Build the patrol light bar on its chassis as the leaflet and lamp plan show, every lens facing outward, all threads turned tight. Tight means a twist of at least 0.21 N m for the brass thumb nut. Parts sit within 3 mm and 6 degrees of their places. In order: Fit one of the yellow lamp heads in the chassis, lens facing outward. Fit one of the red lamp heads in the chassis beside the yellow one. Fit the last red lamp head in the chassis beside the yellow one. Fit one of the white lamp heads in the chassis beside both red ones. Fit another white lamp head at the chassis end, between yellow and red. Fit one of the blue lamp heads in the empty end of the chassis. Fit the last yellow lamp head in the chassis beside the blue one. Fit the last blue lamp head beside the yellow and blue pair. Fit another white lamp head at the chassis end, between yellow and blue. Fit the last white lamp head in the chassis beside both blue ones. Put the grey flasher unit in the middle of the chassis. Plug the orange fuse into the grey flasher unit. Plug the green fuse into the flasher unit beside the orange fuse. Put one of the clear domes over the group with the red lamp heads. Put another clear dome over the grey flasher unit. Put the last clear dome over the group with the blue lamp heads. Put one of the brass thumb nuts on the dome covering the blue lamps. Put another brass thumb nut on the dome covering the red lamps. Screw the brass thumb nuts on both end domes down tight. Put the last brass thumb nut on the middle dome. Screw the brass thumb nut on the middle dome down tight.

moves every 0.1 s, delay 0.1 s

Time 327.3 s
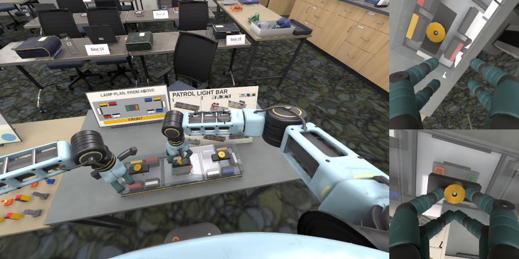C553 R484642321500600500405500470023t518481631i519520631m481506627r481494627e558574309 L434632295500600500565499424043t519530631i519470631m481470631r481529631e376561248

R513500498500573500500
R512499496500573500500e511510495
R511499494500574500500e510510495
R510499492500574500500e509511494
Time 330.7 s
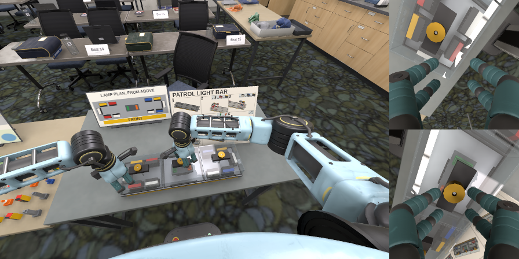C553 R488642320500600500432500573036t518474631i519527631m481525631r481475631e563580307 L434633295500600500565500424043t519530631i519470631m481470631r481529631e376561248

R490499503500424500500e487487506
R489499500500424501500e487488505
R489499497500424501500
R490499495500424500500
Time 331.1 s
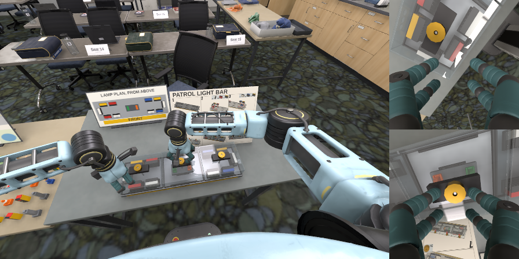C553 R485642322500600500400500495036t518474631i519527631m481526631r481475631e560575309 L434633295500600500565499424043t519530631i519470631m481470631r481529631e376561248

R491500493500424500500
R493500490500424500500
R495499489500424501500e493490503
R498499487500424501500e497490503
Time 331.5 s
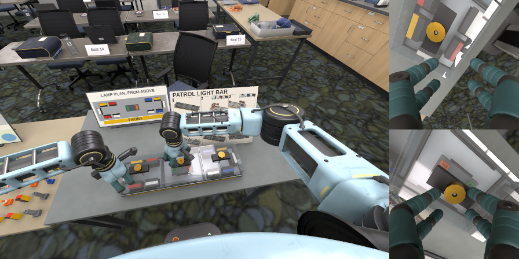C553 R482642320500600500440500420036t518474631i519527631m481526631r481475631e556572310 L434633295500600500565499424043t519530631i519470631m481470631r481529631e376561248

R500499487500424500500e498489503
R503500487500424500500e499490503
R504499489500428500500
R504499491500449500500
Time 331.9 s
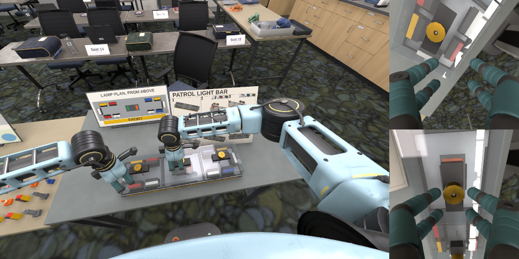C553 R481642316500600500523500403036t518474631i519527631m481526631r481475631e555569311 L434633295500600500565499424043t519530631i519470631m481470631r481529631e376561248

R503499495500472500500
hold
hold
hold
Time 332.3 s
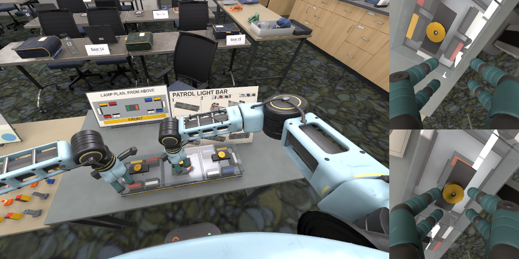C553 R482642314500600500563500423036t518474631i519527631m481526631r481475631e555567311 L434633295500600500565499424043t519530631i519470631m481470631r481529631e376561248

hold
Rt500512500i500487500m500488500r500511501
hold
R501500499500501501500t500512499i500488499m500488500r500511500
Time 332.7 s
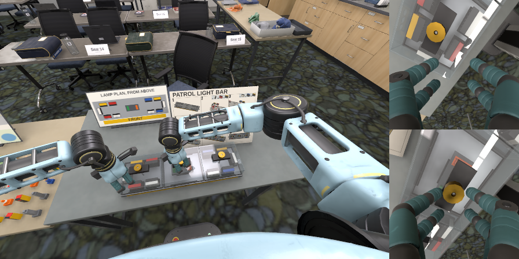C553 R482642314500600500564500423026t518479632i519522632m481521631r481479631e555567311 L434633295500600500565499424043t519530631i519470631m481470631r481529631e376561248

R501500499500505501500t500503498i500495497m500498498r500502498
R500500502500525500500t500508496i500486494m500493496r500507496
R499500506500547500500t500513493i500479490m500487492r500513492
R498500509500564500500t500514494
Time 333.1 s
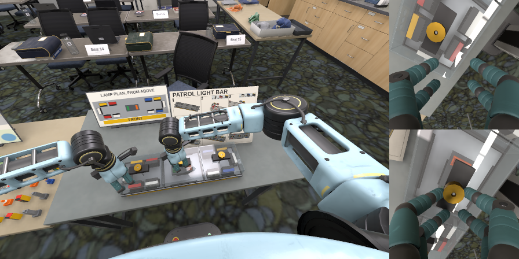C553 R481642315500600500551500414024t518480631i519520631m481512629r481488629e556567311 L434633295500600500565499424043t519530631i519470631m481470631r481529631e376561248

R500499511500572500500t500516494i500478491m500489495r500511495
R502499511500575500500m500493498r500507498e500507498
R505499511500576500500e502506498
R507499510501576500500t501515495e504506498
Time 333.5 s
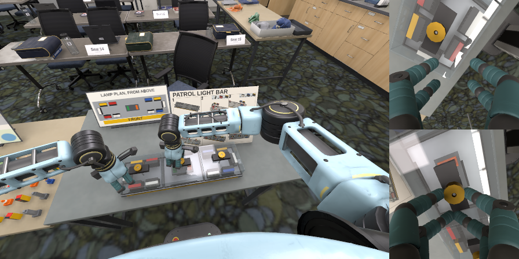C553 R481642318500600500473500404022t518481630i519520631m481506626r481494626e556571310 L435633295500600500565499424043t519530631i519470631m481470631r481529631e376561248

R509499508501576500500e506507498
R511499506500576499500
R513499504500576500500
R513499502500576500500
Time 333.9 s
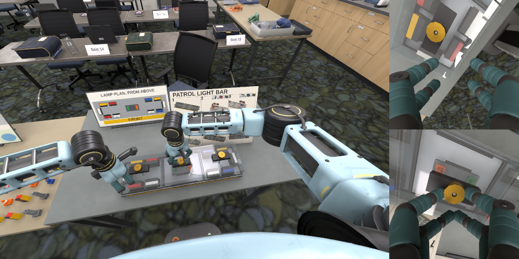C553 R483642321500600500409500459022t519481631i519520631m481506627r481494627e558573309 L435633295500600500565499424043t519530631i519470631m481470631r481529631e376561248

R514499499500576500500
R513499497500576500500e511510495
R513499494500576499500e510510495
R511499492500576499500e509511494
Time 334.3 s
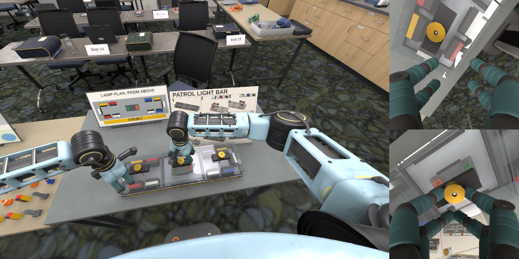C553 R487642321500600500410500543022t519481631i519520631m481506627r481494627e562577308 L434633295500600500565499424043t519530631i519470631m481470631r481529631e376561248

R509499491500573500500e508514493
R507499493500553500500e506510495
hold
R502499498
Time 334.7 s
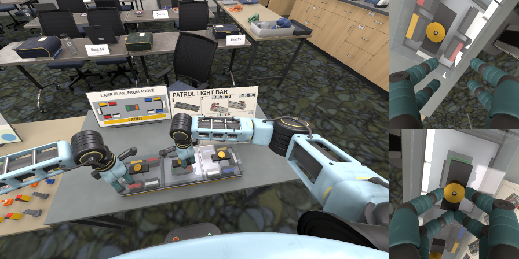C553 R490642319500600500462500593022t519481631i519520631m481506627r481494627e565581306 L434633295500600500565499424043t519530631i519470631m481470631r481529631e376561248

hold
hold
hold
R501499498500507500500t500520492i500469485m500486492r500514492
R502499497500513500500i500468484m500484491r500516491
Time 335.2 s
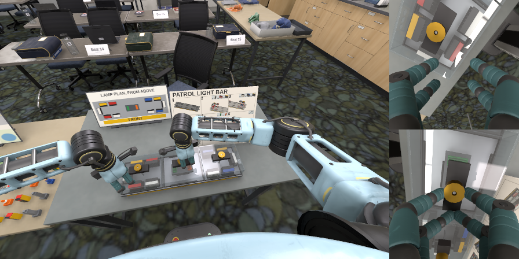C553 R490642319500600500467500594022t518481631i519519631m481506627r481494627e565581306 L434633295500600500565499424043t519530631i519470631m481470631r481529631e376561248

R502499496500518500500t500521491i500468483r500516490
R502499496500520500500i500468483
R502499496500520500500
R502499496500519501500
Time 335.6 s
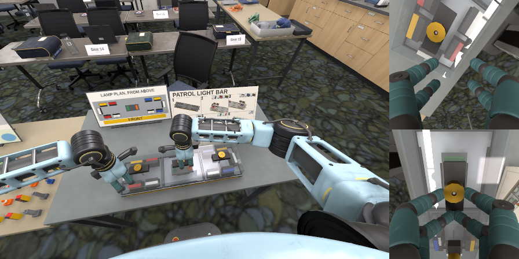C553 R490642318501600500486500599021t517482630i519519631m481505626r481494626e565583305 L434633295500600500565499424043t519530631i519470631m481470631r481529631e376561248

R502499497500514501500
hold
hold
hold
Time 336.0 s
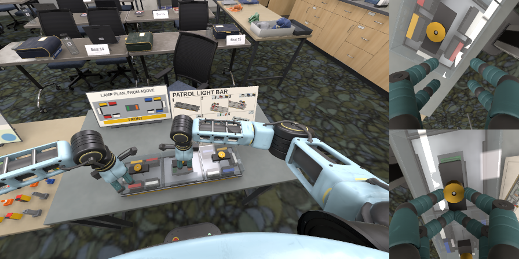C553 R490642317500600500500500600021t517482630i519519631m481505626r481494626e566584304 L434633295500600500565499424043t519530631i519470631m481470631r481529631e376561248

hold
Rt501516494i500475489m500488494r500512494 L497494497t500506500i500494500m500494500r500506500
Rt500506498i500491497m500496498r500504498 L492486494t500513500i500487500m500487500r500514500
Rt500499500i500501500m500501500r500499500 L483474490
Rt500497500i500503500m500503500r500497500 L475462486m500491500
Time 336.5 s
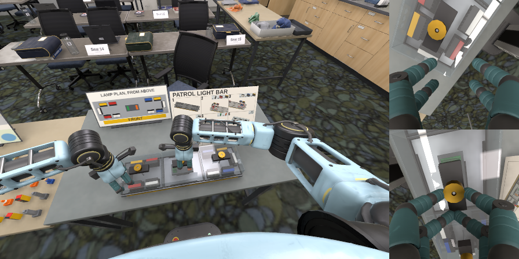C553 R490642317500600500500500600022t517481631i519519631m481505627r481494627e566584304 L433631294500600500565499424054t519536631i519466632m481466631r481534631e376560247

R501499499500501500500t500495500i500505500m500505500r500495500 L466451482m500496500
R501499499t501483500i500517500m500522503r500478503 L461444479r500501500
R504495498t501477500i500522500m500532504r500469504 L460443478
R509489498t501483500i500518500m500529503r500472503 L463448480
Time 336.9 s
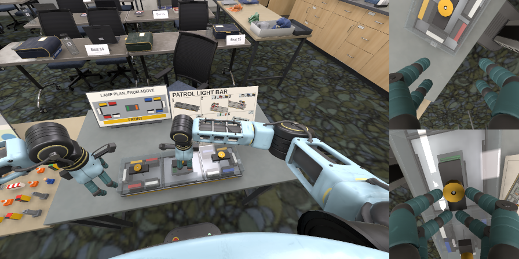C553 R490642317500600500501500600036t517473631i519526631m481513628r481487628e566584304 L423616289501600500565500424069t519543631i519458631m481458631r481543631e372554232

R520477497i500510499r500482501 L472459484
R530464497t501499500m500509500r500491500 L481471489
R540452495i500501500e537478501 L490483494
R547443494 L496492497
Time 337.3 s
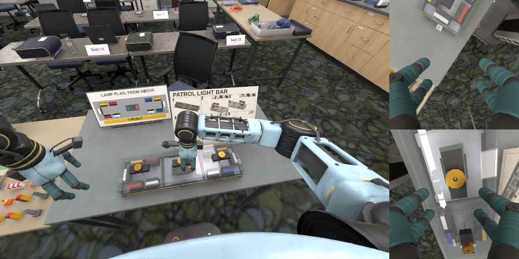C553 R495636317500600500501500600070t518457631i519543631m481540631r481460631e571582305 L413602284501600500565500424069t519543631i519458631m481457631r481543631e373550219

R548442493r500498500
R544446494m500501500
R535458495
R525470496
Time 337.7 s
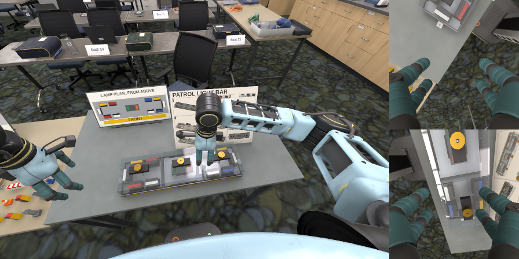C553 R509617315499600501501499600070t519457631i519543631m481542631r481457631e585574303 L411600284501600500565499424069t519543631i519458631m481457631r481543631e373550217

R515483497
hold
R503497499
hold
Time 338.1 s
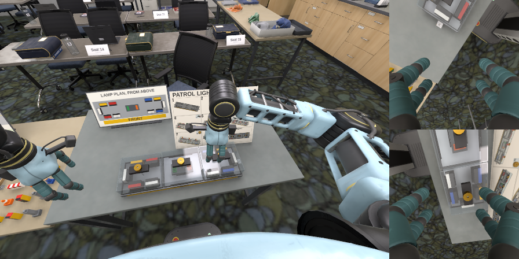C553 R516610314500600500501500600070t519457631i519543631m481542631r481457631e590570302 L411600284500600500565499424069t519543631i519458631m481457631r481543631e372550218

hold
hold
hold
hold
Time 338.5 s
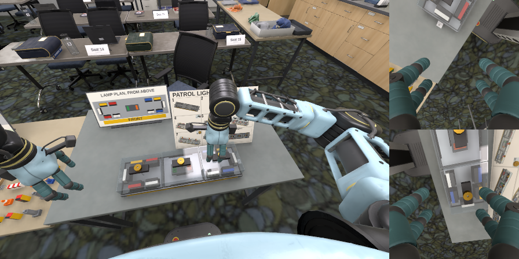C553 R516610314500600500501500600070t519457631i519543631m481542631r481457631e590570302 L411600284500600500565499424069t519543631i519458631m481457631r481543631e373550218

hold
hold
hold
hold
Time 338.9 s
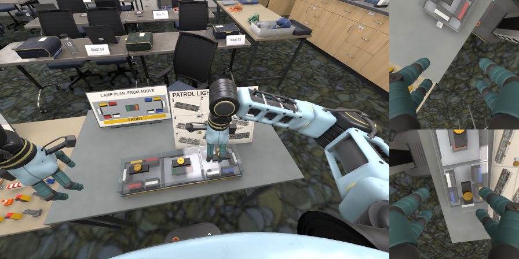C553 R516610314500600500501500600070t519457631i519543631m481542631r481457631e590570302 L411600284500600500565499424069t519543631i519458631m481457631r481543631e373550218

done
